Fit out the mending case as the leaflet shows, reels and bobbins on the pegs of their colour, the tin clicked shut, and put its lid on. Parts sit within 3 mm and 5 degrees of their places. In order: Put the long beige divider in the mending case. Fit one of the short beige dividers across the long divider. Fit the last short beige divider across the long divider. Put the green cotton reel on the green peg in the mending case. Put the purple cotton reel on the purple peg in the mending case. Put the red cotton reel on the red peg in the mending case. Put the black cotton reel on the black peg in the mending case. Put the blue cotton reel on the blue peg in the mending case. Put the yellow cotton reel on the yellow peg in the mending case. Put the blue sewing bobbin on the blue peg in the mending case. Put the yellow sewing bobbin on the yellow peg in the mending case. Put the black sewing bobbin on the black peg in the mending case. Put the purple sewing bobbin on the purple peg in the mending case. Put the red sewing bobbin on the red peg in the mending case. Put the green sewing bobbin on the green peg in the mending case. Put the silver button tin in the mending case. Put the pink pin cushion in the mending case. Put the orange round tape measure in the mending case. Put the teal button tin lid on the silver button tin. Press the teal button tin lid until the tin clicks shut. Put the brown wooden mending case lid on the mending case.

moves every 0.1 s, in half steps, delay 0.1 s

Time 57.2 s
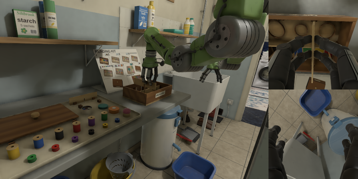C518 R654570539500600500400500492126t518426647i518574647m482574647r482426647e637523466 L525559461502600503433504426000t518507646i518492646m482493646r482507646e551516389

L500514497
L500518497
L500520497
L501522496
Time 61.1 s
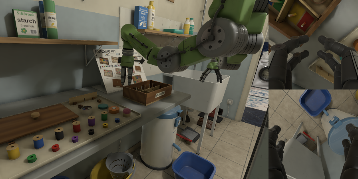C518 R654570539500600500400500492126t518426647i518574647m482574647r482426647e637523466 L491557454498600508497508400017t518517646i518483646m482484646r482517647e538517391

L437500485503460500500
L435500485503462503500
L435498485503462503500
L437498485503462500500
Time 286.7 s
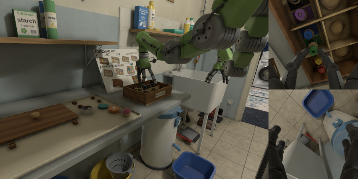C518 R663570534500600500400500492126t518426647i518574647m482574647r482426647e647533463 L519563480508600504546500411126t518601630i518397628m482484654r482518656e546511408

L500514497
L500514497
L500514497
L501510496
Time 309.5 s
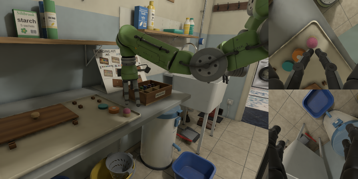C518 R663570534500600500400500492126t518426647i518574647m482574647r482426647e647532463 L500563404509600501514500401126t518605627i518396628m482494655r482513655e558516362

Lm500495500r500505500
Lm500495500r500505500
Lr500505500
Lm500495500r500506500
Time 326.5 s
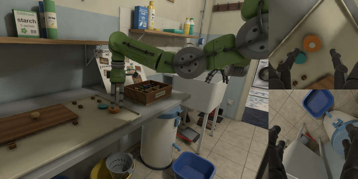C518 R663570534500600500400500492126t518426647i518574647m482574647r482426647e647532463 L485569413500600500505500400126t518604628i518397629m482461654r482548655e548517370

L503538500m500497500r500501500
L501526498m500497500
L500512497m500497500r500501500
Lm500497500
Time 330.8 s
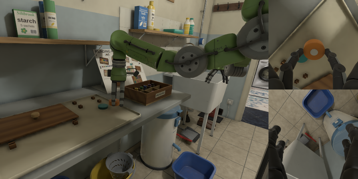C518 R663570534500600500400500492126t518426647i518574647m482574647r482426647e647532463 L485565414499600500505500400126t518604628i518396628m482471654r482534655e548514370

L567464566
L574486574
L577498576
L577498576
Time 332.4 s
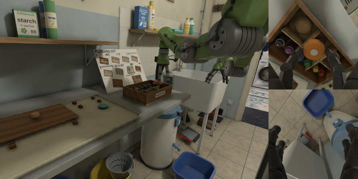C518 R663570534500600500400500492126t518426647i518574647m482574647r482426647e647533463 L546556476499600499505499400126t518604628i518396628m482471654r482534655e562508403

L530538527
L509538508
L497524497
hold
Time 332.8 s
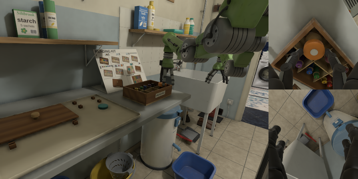C518 R663570534500600500400500492126t518426647i518574647m482574647r482426647e647533463 L553563484499600499505499400126t518604628i518396628m482471654r482534655e564509408

L498500496
hold
L500502497
L500516497500498500500
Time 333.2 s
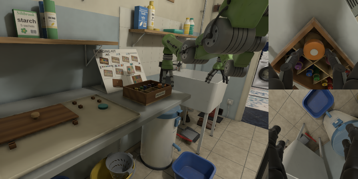C518 R663570534500600500400500492126t518426647i518574647m482574647r482426647e647533463 L552564484499600500505500400126t518604628i518396628m482471654r482534655e564510408

L500530497500496500500
L500542497
L500542497
L501532496
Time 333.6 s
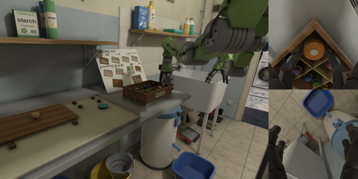C518 R663570534500600500400500492126t518426647i518574647m482574647r482426647e647533463 L552570484499600499507499400126t518604628i518396628m482471654r482534655e564512408

L500518497
L503508497
hold
L500498497
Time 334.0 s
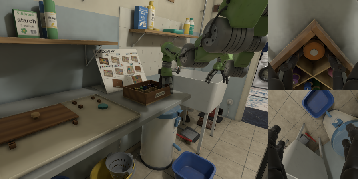C518 R663570534500600500400500492126t518426647i518574647m482574647r482426647e647533463 L552575484499600499507499400126t518604628i518396628m482471654r482534655e564514407

hold
Li500501501
Lm500502500r500497500
hold
Lm500503500
Lr500498500
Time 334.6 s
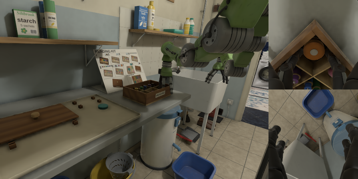C518 R663570534500600500400500492126t518426647i518574647m482574647r482426647e647533463 L552575484499600500507500400126t518604628i518397629m482470655r482534656e564514407

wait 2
Lm500497500r500501500
Lm500499500
hold
Lm500499500r500501500
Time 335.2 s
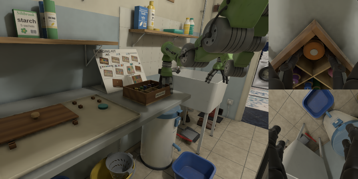C518 R663570534500600500400500492126t518426647i518574647m482574647r482426647e647533463 L552575484499600500507500400126t518604628i518397629m482469655r482535656e564514407

hold
hold
Lr500501500
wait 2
L500482497r500501500
L500462497
L500436497m500499500
L501422496r500501500
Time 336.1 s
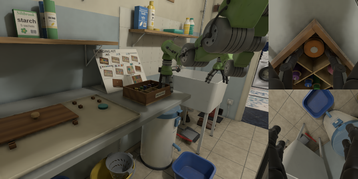C518 R663570534500600500400500492126t518426647i518574647m482574647r482426647e647533463 L552572484499600500507500400126t518604628i518397629m482469655r482536656e564513407

L501430496
L501450496m500499500
L501472498r500501500
hold
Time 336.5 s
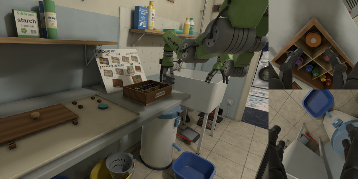C518 R663570534500600500400500492126t518426647i518574647m482574647r482426647e647533463 L552559484499600500507500400126t518604628i518397629m482468655r482537656e564509408

Lm500499500
Lr500501500
B500501500
Lm500499500 B502508500
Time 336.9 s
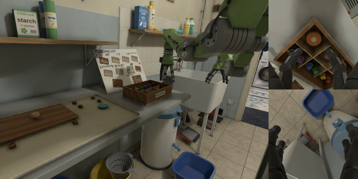C518 R663570534500600500400500492126t518426647i518574647m482574647r482426647e647533463 L553558484499600500507500400126t518604628i518397629m482467655r482537656e564508408

Lr500501500 B505522499
L495498493 B509537499
Lm500499500 B513549499
Lr500501500 B515556500
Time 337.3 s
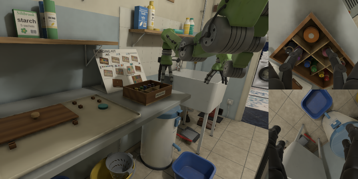C518 R659571530499600499400499492126t518426647i518574647m482574647r482426647e640533458 L548558480498600499507499400126t518604628i518397629m482467655r482538656e557508404

B515558500
Lm500499500 B514554499
Lr500501500 B512546499
B508532499
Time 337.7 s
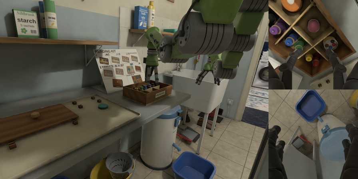C518 R636569516500600500400500492126t518426647i518574647m482574647r482426647e620533446 L524558465500600500507500400126t518604628i518397629m482466655r482539656e537508391

B504516500
Lm500499500r500501500
hold
hold
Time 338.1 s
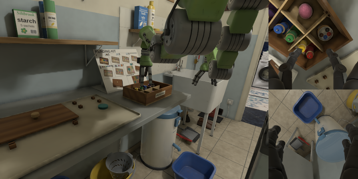C518 R629569511500600500400500492126t518426647i518574647m482574647r482426647e613533441 L518557461500600500506500400126t518604628i518397629m482466655r482539656e530508386

Lr500501500
Lm500499500
hold
Lr500501500
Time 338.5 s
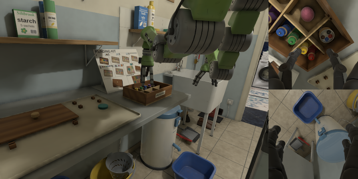C518 R630570512500600500400500492126t518426647i518574647m482574647r482426647e613533441 L519557462499600499506499400126t518604628i518397629m482465654r482540656e530508386

hold
Lm500499500
Lr500501500
L495498493
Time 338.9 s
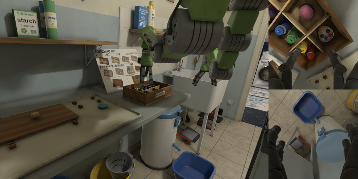C518 R630570511500600500400500492126t518426647i518574647m482574647r482426647e613533441 L519557462499600500506500400126t518604628i518397629m482464654r482541656e530508386

L480498481501500498500
L460498467m500499500r500501500
L440500450501500496500
L422500438499500494500
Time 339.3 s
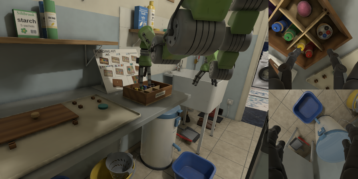C518 R630570512500600500400500492126t518426647i518574647m482574647r482426647e613533441 L515557459500600500506500400126t518604628i518397629m482464654r482541656e528509383

L414500432499502494500r500501500
L411498429499502494500m500499500
L409500428
L409502428498500496500r500501500
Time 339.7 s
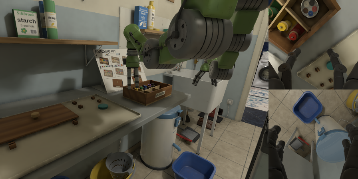C518 R630570511500600500400500492126t518426647i518574647m482574647r482426647e613533441 L498557446504600501505501400126t518604628i518397629m482463654r482542656e522512374

L408504429498500496500
L411512432499500494500m500499500
L420530437r500501500
L434548445498500499500e479510478
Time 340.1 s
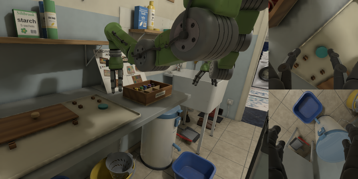C518 R630570511500600500400500492126t518426647i518574647m482574647r482426647e613533441 L480559431508600501505501400126t518604628i518397629m482463654r482543656e515513367

L455548463
L474538478500500500500m500499500r500501500
L490518490
hold
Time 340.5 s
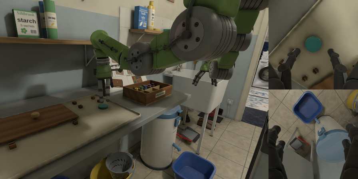C518 R630570511500600500400500492126t518426647i518574647m482574647r482426647e613532441 L470568423509600500505500400126t518604628i518397629m482462654r482543656e512515363

Lr500501500
Lm500499500
L501506498
L501524498499502502500r500501500
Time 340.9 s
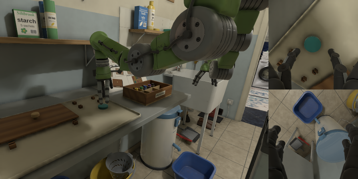C518 R630570512500600500400500492126t518426647i518574647m482574647r482426647e613532441 L469569423509600501505500400126t518604628i518397629m482462654r482544656e512516363

L503538500497502500500
L501540498m500499500
L500532500r500501500
L500518497
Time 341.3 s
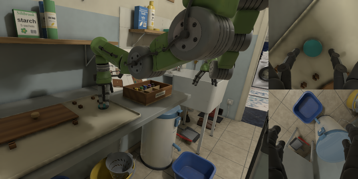C518 R630570511500600500400500492126t518426647i518574647m482574647r482426647e613532441 L470575423509600499504498400126t518604628i518397629m482461654r482545656e512517364

hold
Lm500499500r500501500
hold
hold
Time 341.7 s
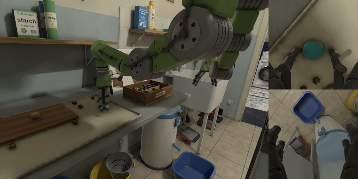C518 R630570511500600500400500492126t518426647i518574647m482574647r482426647e613532441 L470577423509600499504499400126t518604628i518397629m482461654r482546656e512518363

Lm500503500
Lr500497500
hold
Lm500503500
Lm500503500r500497500
Lr500497500
Lm500503500r500497500
Lm500503500r500497500
Lr500497500
Lm500503500r500497500
Lm500503500r500497500
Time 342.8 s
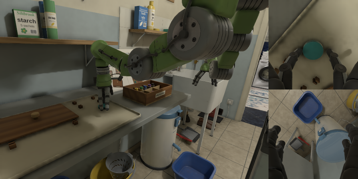C518 R630570512500600500400500492126t518426647i518574647m482574647r482426647e613532441 L470577423509600499504499400126t518604628i518397629m482467655r482539656e512518363

Lr500497500
Lm500503500r500497500
Li500499499m500505500r500495500
Lr500495500
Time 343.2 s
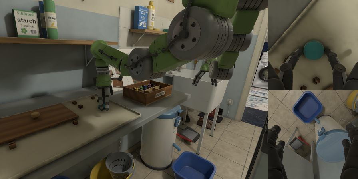C518 R630570511500600500400500492126t518426647i518574647m482574647r482426647e613532441 L470577423509600499504499400126t518604628i518397629m482470655r482536656e512518363

Lm500505499r500495500
hold
hold
Lm500504500
hold
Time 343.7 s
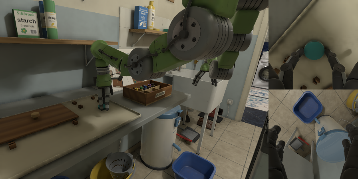C518 R630570511500600500400500492126t518426647i518574647m482574647r482426647e613532441 L470577423509600499504499400126t518604628i518396628m482472654r482535656e512518363

hold
hold
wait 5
L501480498
L501460498
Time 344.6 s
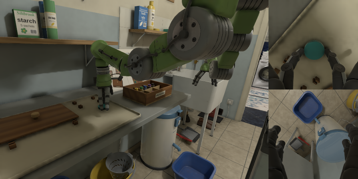C518 R630570511500600500400500492126t518426647i518574647m482574647r482426647e613532441 L470577423509600499504499400126t518604628i518396628m482472655r482535656e512518363

L503432500
L510416500
L534416515
L561436530498498499500
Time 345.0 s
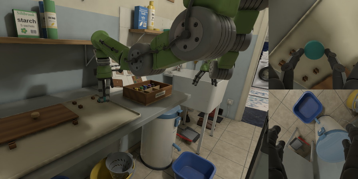C518 R630570512500600500400500492126t518426647i518574647m482574647r482426647e613532441 L470565424508600500504499400126t518604628i518396628m482472655r482535656e512514364

L582462542
L594484546498498499500
L597496549500498500500
L597500549
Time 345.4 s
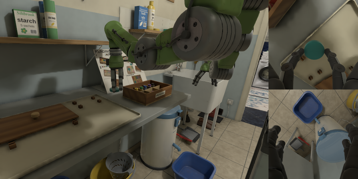C518 R630570511500600500400500492126t518426647i518574647m482574647r482426647e613532441 L486556432508600499506498400126t518604628i518396628m482472655r482535656e517511367

L596500548501498498500
L596498548e530498527
L596498548501498498500e530494530
L594500546501498498500
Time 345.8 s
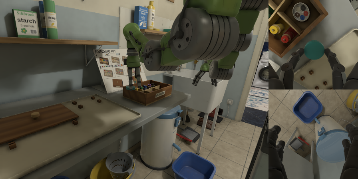C518 R630570512500600500400500492126t518426647i518574647m482574647r482426647e613532441 L505557443508600499507498400126t518604628i518396628m482472655r482535656e524512372

L580514538
L564528529501498498500
L534538515
L512538505
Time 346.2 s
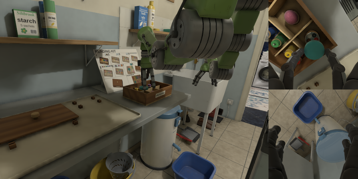C518 R630570512500600500400500492126t518426647i518574647m482574647r482426647e613533441 L522560452508600498509498400126t518604628i518396628m482472655r482535656e530513378

L500526497
L498508496
hold
hold
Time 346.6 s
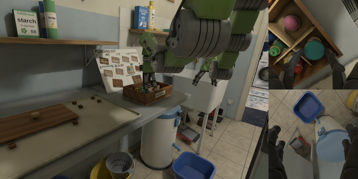C518 R630570511500600500400500492126t518426647i518574647m482574647r482426647e613533441 L524565453509600499509498400126t518604628i518396628m482472655r482535656e530515378

L498510496
L497522495
L498524493
L498516496
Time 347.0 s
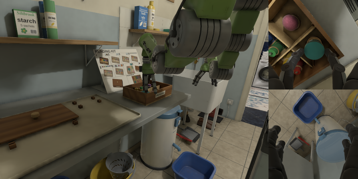C518 R630570512500600500400500492126t518426647i518574647m482574647r482426647e613533441 L524567453509600499509498400126t518604628i518396628m482472655r482535656e530517378

L498512496
L500510497
hold
hold
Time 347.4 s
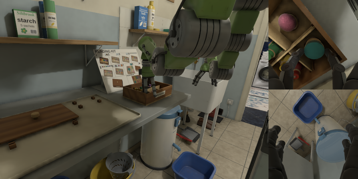C518 R630570511500600500400500492126t518426647i518574647m482574647r482426647e613533441 L523571452509600499509498400126t518604628i518396628m482472655r482535656e530518377

hold
L500500497i500501501m500502500r500498500
hold
hold
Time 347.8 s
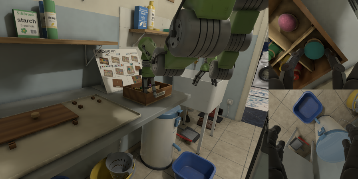C518 R630570512500600500400500492126t518426647i518574647m482574647r482426647e613533441 L523571453509600499509498400126t518604628i518396628m482472655r482535656e530518377

hold
Lm500497500r500502500
Lm500499500r500501500
hold
Lm500499500r500501500
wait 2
Lm500499500
Lr500501500
hold
Lm500499500
Lr500501500
hold
L501496496m500499500
L501480496r500501500
L500462497
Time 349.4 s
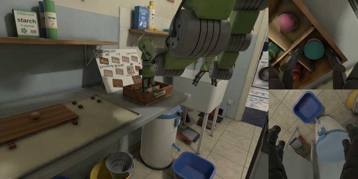C518 R630570512500600500400500492126t518426647i518574647m482574647r482426647e613533441 L523571452509600499509498400126t518604628i518397629m482468655r482537656e530518377

L500452497m500499500
L500456497r500501500
L500470497
Lm500499500
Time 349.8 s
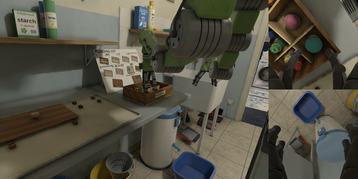C518 R630570511500600500400500492126t518426647i518574647m482574647r482426647e613533441 L523562452509600500509499400126t518604628i518397629m482468655r482538656e530515378

Lr500501500
hold
hold
Lt497487511i500515510m500505496r500493497
Lt491457524i500551514m500522482r500474484
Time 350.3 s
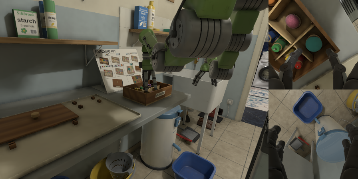C518 R630570512500600500400500492126t518426647i518574647m482574647r482426647e613533441 L523561453509600499509498400126t518603628i518397629m482467655r482539656e530514378

Lt486424523i500576495m500522467r500473467
Lt487420510i500569473m500516460r500481459
Lt492445498i500541467r500494468
Lt496475495i500517479m500497489r500503483
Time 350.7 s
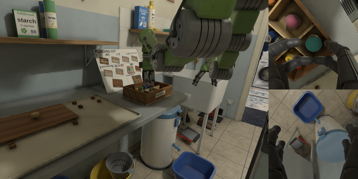C518 R630570512500600500400500492126t518426647i518574647m482574647r482426647e613533441 L523561452509600499509498400027t504521654i518478623m482493617r482508619e530514378

Lt497490496i500507492m500496495r500502497
Lt498492497i500503497r500502499
Lt499493497r500501499
L498502496497504503500t500497499r500501498
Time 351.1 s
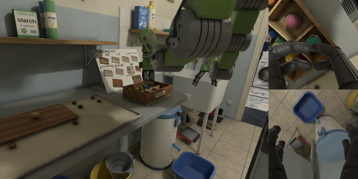C518 R630570512500600500400500492126t518426647i518574647m482574647r482426647e613533441 L523561452509600499509498400000t500503648i518488609m482489609r482510610e530514378

L495504496493510505500t500499499
L490508497489518507500
L487512497485524509500
L485518496484524510500
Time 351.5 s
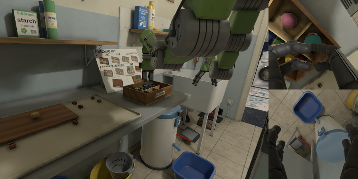C518 R630570511500600500400500492126t518426647i518574647m482574647r482426647e613533441 L522563452505600493500493400000t500500647i518488609m482489609r482511608e530513380

L488524495484522510500
L494532495489514507500
L497534495
L498524496
